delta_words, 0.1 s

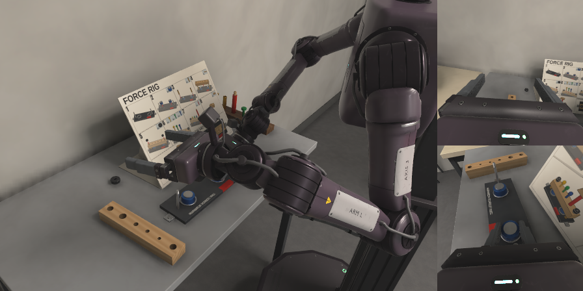R 27 648 818, -58 63 -52, -67 0 75, 38. L -110 368 532, -86 18 47, 48 2 88, 110. Base. Camera 684, 3 55 83, 100 -5 0

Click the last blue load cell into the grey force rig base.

R away 1 tipaway 0 open 16 L right 0 tipaway 0 B500500500
